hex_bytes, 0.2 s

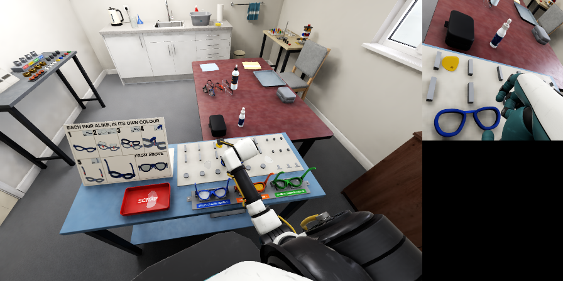R 128 643 487, -10 99 5, 33 -1 95, 30, tips 16 16 107, 16 78 107, 7 44 74, -10 40 66, -21 39 60. Base. Head -23 47. Camera 714, 0 73 68, 100 0 0

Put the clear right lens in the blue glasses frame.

6B38AD8417F37C19B7B0F800800800800800800800800800800800800800800800800800800800800
